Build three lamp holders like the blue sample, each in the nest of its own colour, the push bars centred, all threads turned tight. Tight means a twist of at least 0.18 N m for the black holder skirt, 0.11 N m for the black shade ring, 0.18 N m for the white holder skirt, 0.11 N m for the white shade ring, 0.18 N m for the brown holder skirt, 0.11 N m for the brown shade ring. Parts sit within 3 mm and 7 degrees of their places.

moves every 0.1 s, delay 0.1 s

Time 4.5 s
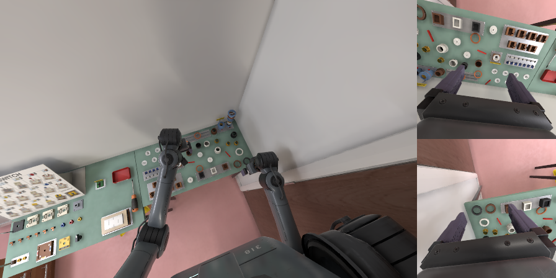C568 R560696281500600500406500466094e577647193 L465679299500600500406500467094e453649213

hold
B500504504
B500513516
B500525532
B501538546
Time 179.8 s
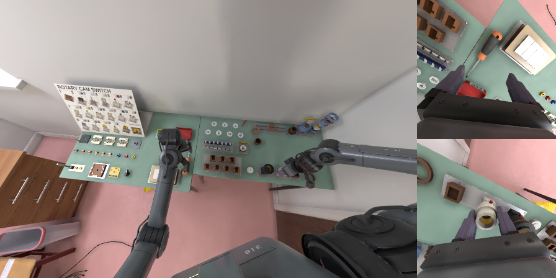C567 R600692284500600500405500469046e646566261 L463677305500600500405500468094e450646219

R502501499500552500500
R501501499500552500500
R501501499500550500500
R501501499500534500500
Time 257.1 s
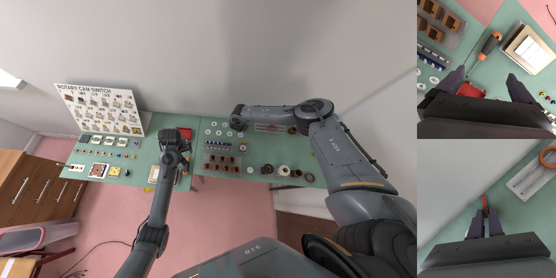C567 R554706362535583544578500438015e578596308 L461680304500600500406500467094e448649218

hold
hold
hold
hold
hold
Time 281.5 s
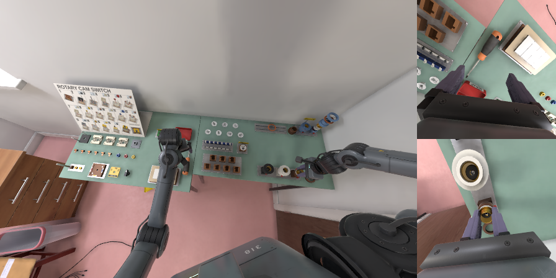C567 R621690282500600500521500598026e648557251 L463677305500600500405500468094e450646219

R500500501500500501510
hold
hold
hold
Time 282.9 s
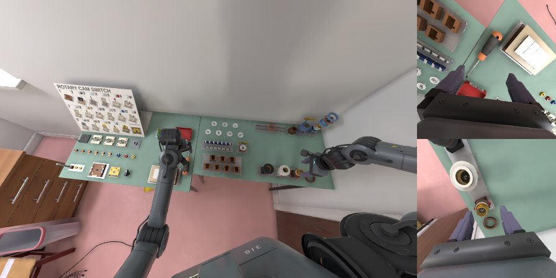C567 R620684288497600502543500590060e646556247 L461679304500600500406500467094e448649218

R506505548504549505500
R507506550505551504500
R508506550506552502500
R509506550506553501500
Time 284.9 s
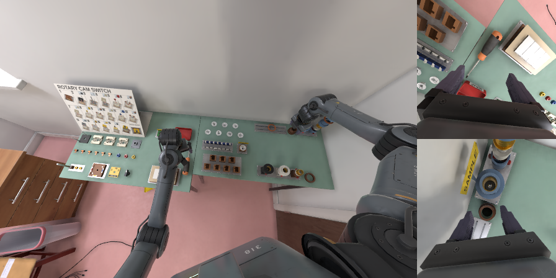C567 R635696350529595512538500407060e630589282 L463677305500600500405500468094e450646219

R500518500
R500518500
R499516500
R500509500
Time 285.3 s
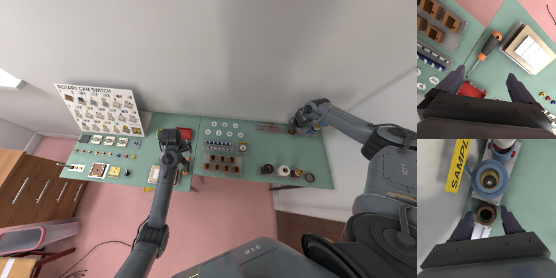C567 R632706350529595512539500408060e624596283 L461680303500600500406500467094e448649218

hold
hold
R500500500500500500476
hold
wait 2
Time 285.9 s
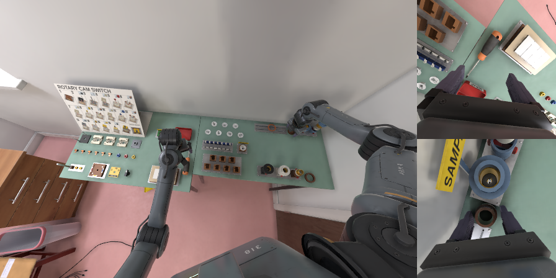C567 R635704350529595511538500408060e626593284 L463677305500600500405500468094e450646219

hold
hold
hold
hold
R500489499500498501500
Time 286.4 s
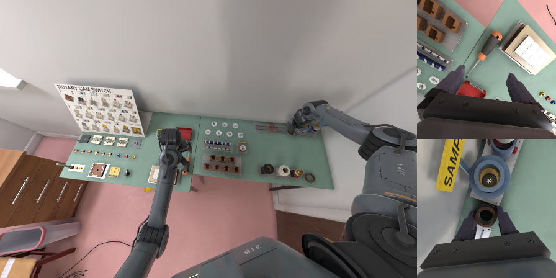C567 R632707350529595512539500408046e624596283 L461680304500600500406500467094e448649218

R499479496500495501500
R498478488500485501500
R495483478499474501500
R493486466498462502500
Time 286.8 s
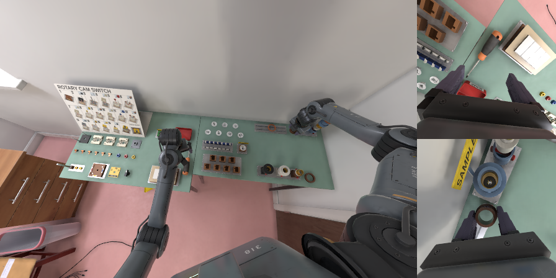C567 R634696347525595516553500415046e635585276 L463677305500600500405500468094e450646219

R491487459497454503500
R491487455497450502500
R490487454497448502500
R489488453496448502500
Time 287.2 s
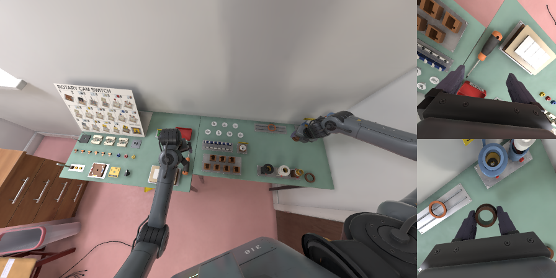C567 R628694331511597524592499461046e642576263 L461680304500600500406500467094e448649218

R489487453496448501500e509472473
R490487453497448500500e507475473
R491487452497448499500e504476477
R492488451497448498500
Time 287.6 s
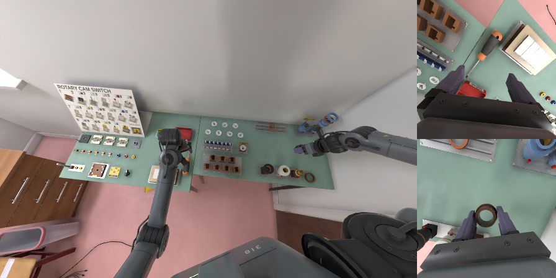C567 R626684308491598518589500546046e649557248 L463677305500600500405500468094e450646219

R493488452497449498500
R494489457498454498500
R495493463498460498500
R496503474499472499500
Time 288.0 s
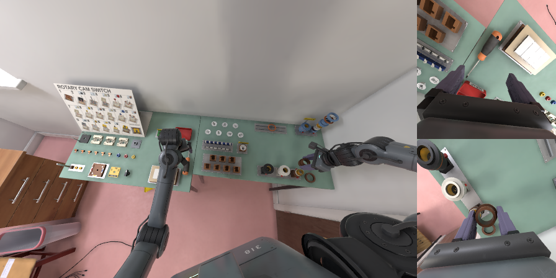C567 R620682287486599506535500594046e646550243 L461680304500600500406500467094e448649218

R498512485500483499500
R499511493500492499500
hold
hold
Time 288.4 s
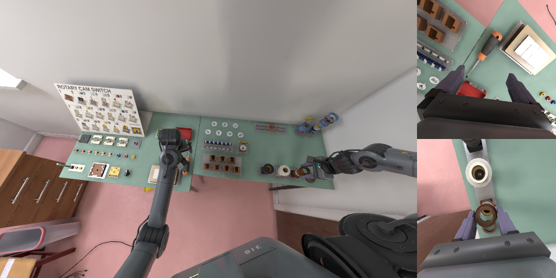C567 R619685281486599502512500599046e646551245 L461680303500600500406500467094e448649218

hold
hold
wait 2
R500504500
R499509500
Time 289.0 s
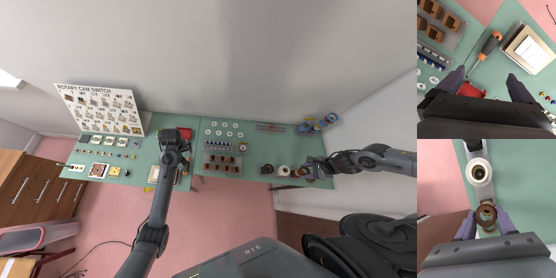C567 R619686281486599502513500599046e646552245 L461680304500600500406500467094e448649218

R499511501
R500510501
R500507500
R501504500
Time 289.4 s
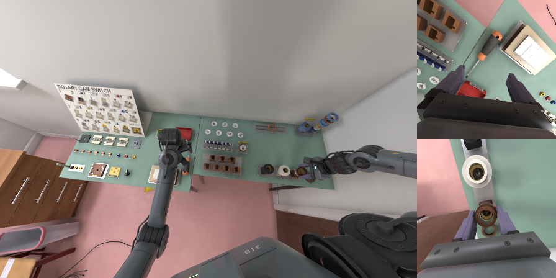C567 R621687282486599502513500599046e648552248 L463677305500600500405500468094e450646219

R502502500
R502501499500500501500
R502501499500500503500
R501501500500500506500
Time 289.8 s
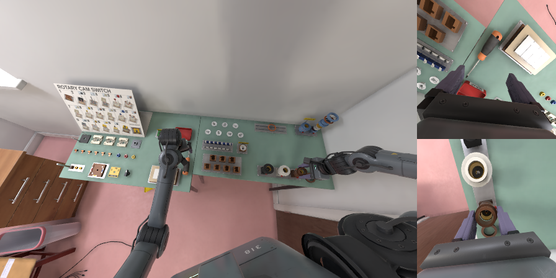C567 R622688282484599502513500599046e648553248 L463677305500600500405500468094e450646219

R500502500501500507500
R500502500501500508500
R498502500501500508500
R498502501501500507500
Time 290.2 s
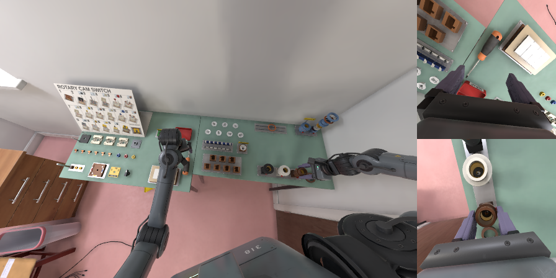C567 R619692281473596503513500599046e646556248 L461680303500600500406500467094e448649218

R499501500501500505500
hold
hold
hold
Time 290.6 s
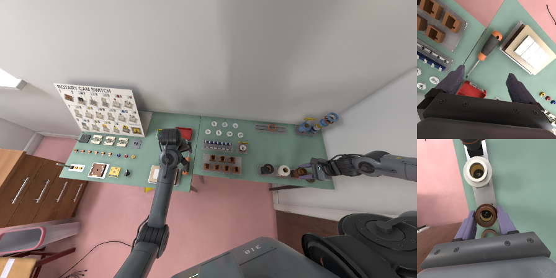C567 R619692281469595504513500599046e646556248 L461680304500600500406500467094e448649218

R500503500
R499505500
R499504500
hold
hold
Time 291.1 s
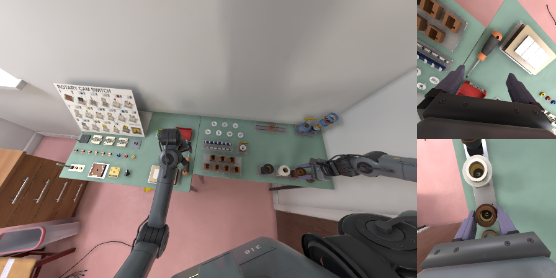C567 R619693281469595504512500599046e646557248 L461680304500600500406500467094e448649218

R500500500
hold
hold
hold
R500500500500500500511
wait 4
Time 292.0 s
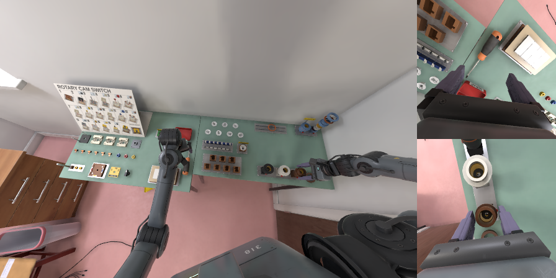C567 R619693281469595504512500599057e646557248 L461680304500600500406500467094e448649218

hold
R500500500500500498500
R500501500499500492500
R500502500498500488500
R500502501498500487500
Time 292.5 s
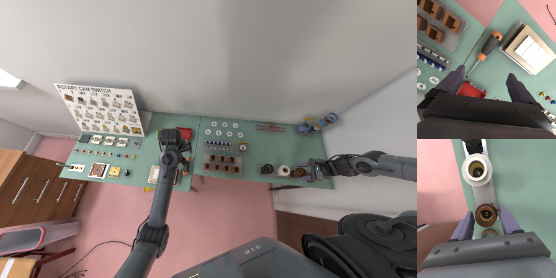C567 R619694281476597503512500599057e646557249 L461680303500600500406500467094e448649218

R500501500498500486500
R500501499498500486500
R500501500499500489500
R500500501500500494500
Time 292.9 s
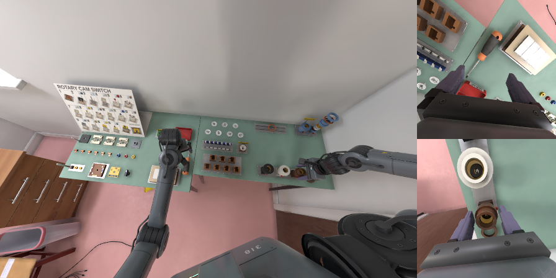C567 R619694281496600500512500599057e646560251 L461680304500600500406500467094e448649218

hold
R500500500
R500500500500500500479
hold
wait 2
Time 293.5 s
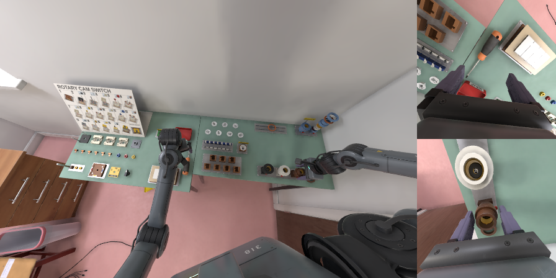C567 R619694281500600500513500599057e646560251 L461680304500600500406500467094e448649218

hold
hold
hold
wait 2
R500501500500504500500
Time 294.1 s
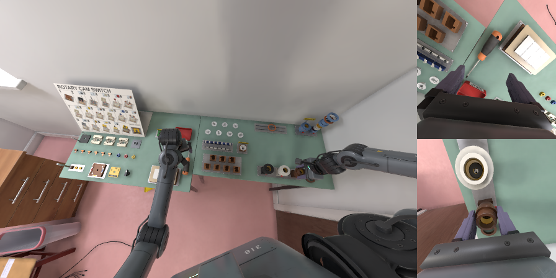C567 R619694281500600500513500599046e646560252 L461680304500600500406500467094e448649218

R500501500499523500500
R500501500499543500500
R500501500500552500500
R500501500500554500500
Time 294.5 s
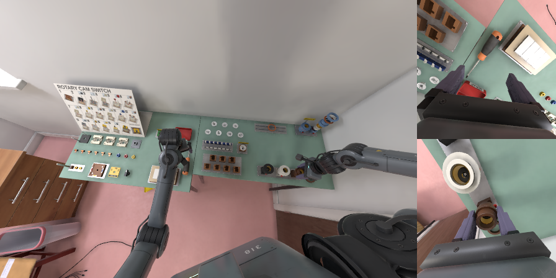C567 R622691282500600499554501584046e648558252 L463677305500600500405500468094e450646219

R500501500500555500500
R499501500500554500500
R499501500500554500500e501504497
R499501500500554500500
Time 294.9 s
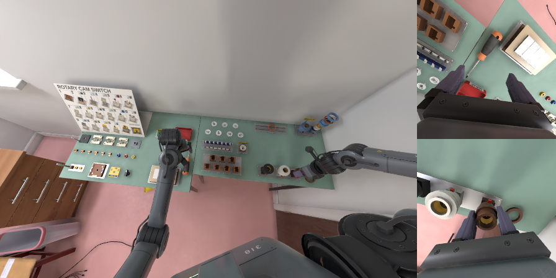C567 R622691282500600500598500517046e648558251 L463677305500600500405500468094e450647219

R499501500500554500500
R500501500500554500500
R500501500500554500500
R499501500500554500500
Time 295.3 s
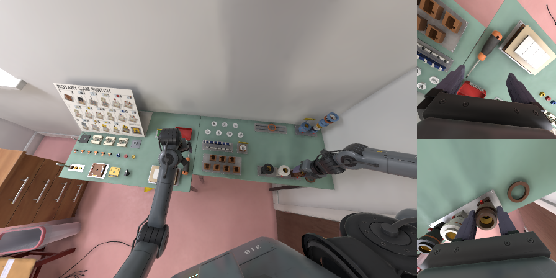C567 R622691282500600500580500440046e648559251 L463677305500600500405500468094e450646219

R499501500500554500500
R500501500500554501500
R500501500500554501500e501503497
R499501500500554500500
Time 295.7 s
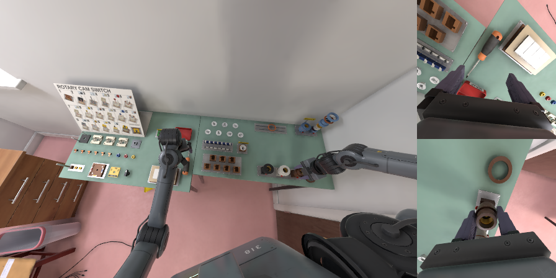C567 R622691282499600500510500400046e649559250 L463677305500600500405500468094e450646219

R499501501500554500500
R500501501500554500500
R500501500500554500500
R500501500500555500500
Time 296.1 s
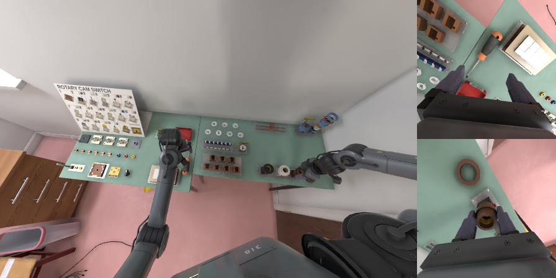C567 R619694281500600500434500425046e646563249 L461680303500600500406500467094e448649218

R500501500500554500500e501504497
R500501500500554500500
R500501500500554500500
R500501500500554500500
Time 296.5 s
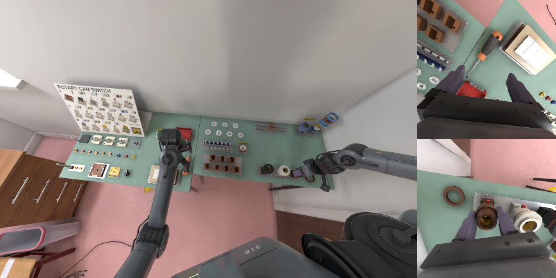C567 R622692282500600500400500498046e649561249 L463677305500600500405500468094e450646219

R500501500500554500500
R500501500500551500500
R500501500500535500500
R500501500500518500510
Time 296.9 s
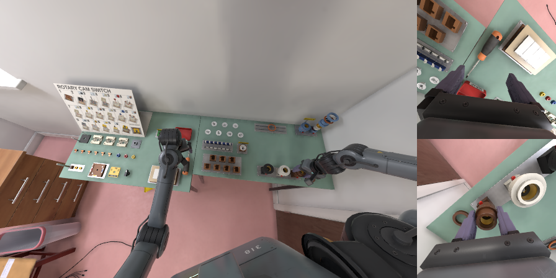C567 R619694281500600500426500568046e647564248 L461680304500600500406500467094e448649218

R500501500500507500507
hold
hold
hold
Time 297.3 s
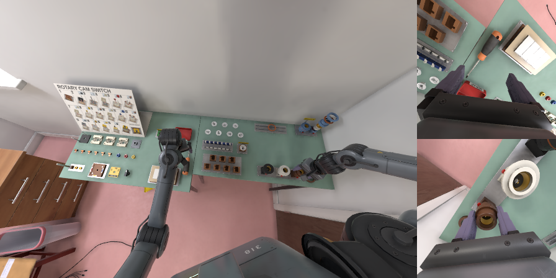C567 R622692282500600500434500575053e649561248 L463677305500600500405500468094e450646219

R500500500
R500499500500496500500
R500500500500477500500
R500500500500457500500e500502500
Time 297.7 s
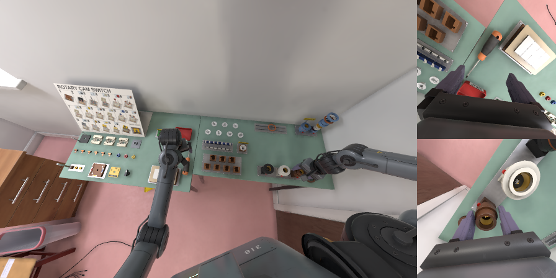C567 R619695281500600500428500570053e647563248 L461680304500600500406500467094e448649218

R500500500500448500500
R500500500500447500500
R500500500500447500500
R500500500500446500500
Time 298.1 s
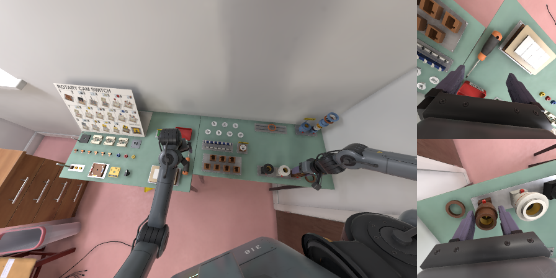C567 R619695281500600499400500499053e647563249 L461679304500600500406500467094e448649218

R500500500500446500500
R500500500500446501500
R500500500500447501500
R500500500501447500500e501500497
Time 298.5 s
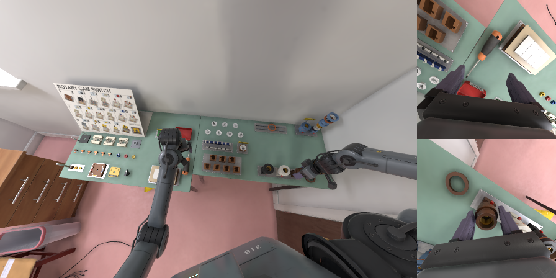C567 R619695281499600499425499434053e646563249 L461679304500600500406500467094e448649218

R500500500501446500500
R500500500500446500500
R500500500500446500500
R500500500500447500500
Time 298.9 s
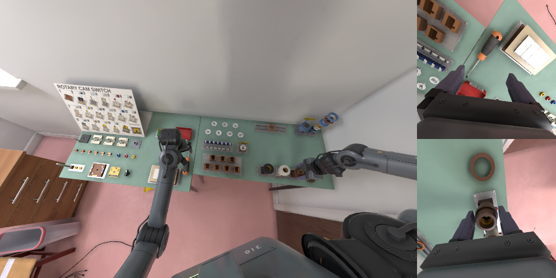C567 R619695281500600499508500400053e646562250 L461679304500600500406500467094e448649218

R500500500500447500500
R500500500501446500500
R500500500501446500500
R500500500500447500500
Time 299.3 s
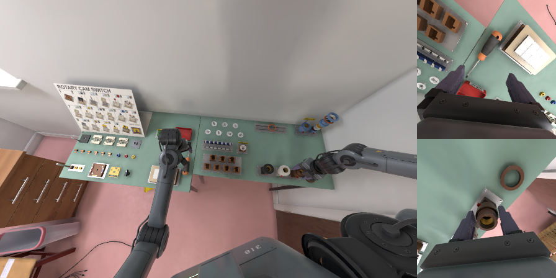C567 R619695281500600500578500437053e646561251 L461679304500600500406500467094e448649218

R500500500500447500500
R500500500500446500500e500501500
R500500500500446500500
R500500500500446500500
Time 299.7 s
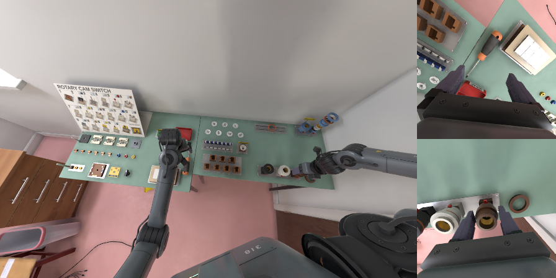C567 R621692282500600500599500513053e648559251 L463677305500600500405500468094e450646219

R500500500500447500500
R500500500500447501500
R500500500500446501500
R501500500501446500500
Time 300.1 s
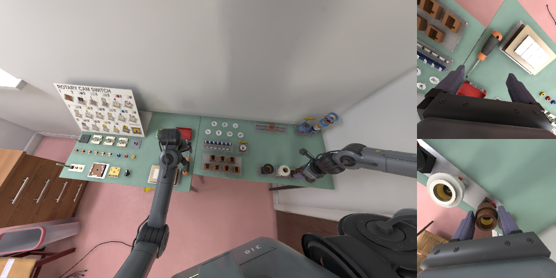C567 R621692282500600500566501575053e648558252 L463677305500600500405500468094e450646219

R500500500501446500500e500500500
R500500500500450500483
R499499500500465500500
R500499500500483500500
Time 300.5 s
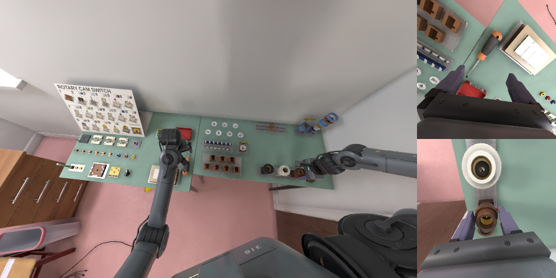C567 R619695281500600500486500599053e645561252 L461680304500600500406500467094e448649218

R500499500500494500500
hold
hold
R500500500500500500500
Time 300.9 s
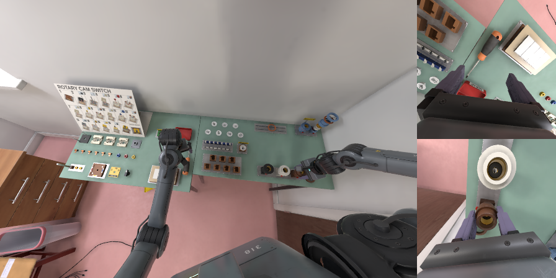C567 R619695281500600500476500597045e645560252 L461680304500600500406500467094e448649218

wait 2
R500500500500523500500
R500500500500545500500
R500500500500553500500
R500500500500554500500e501502497
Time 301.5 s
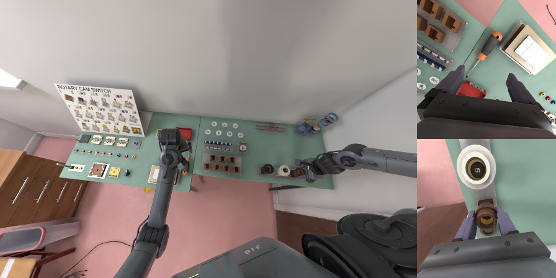C567 R619695281500600500529500596045e645561252 L461680304500600500406500467094e448649218

R500500500500554500500
R500500500500553500500
R500500500500553500500
R500500500500554500500
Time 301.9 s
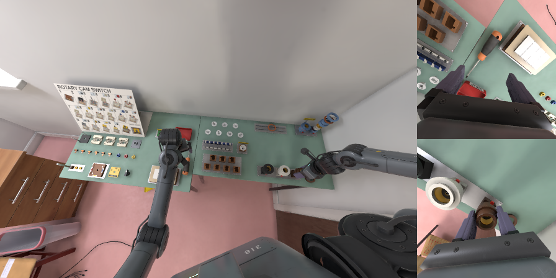C567 R619695281500600500590500544045e646561251 L461680304500600500406500467094e448649218

R500500500499554500500
R499500500499553500500e502503495
R499500500500553500500
R499500500500554500500
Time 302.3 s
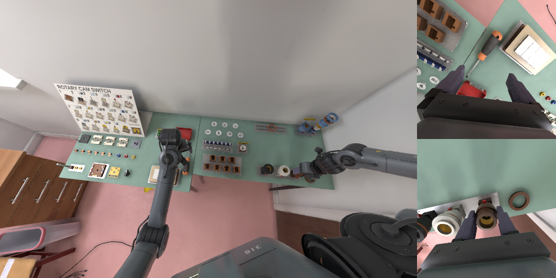C567 R622692282500600500593500464045e648559250 L463677305500600500405500468094e450647219

R499500500500554500500
R499500500500554500500
R499500500500554501500
R499500500500553501500
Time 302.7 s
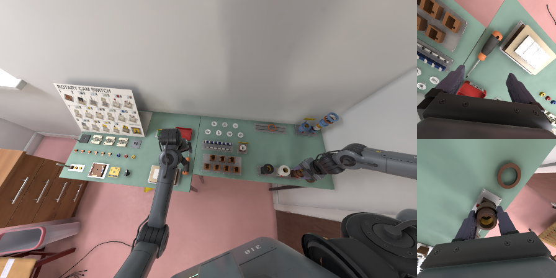C567 R622692282500600500537500407045e649559250 L463677305500600500405500468094e450646219

R499500500500553500500
R499500500500554500500
R499500501500554501500
R499500501500554501500e501502497
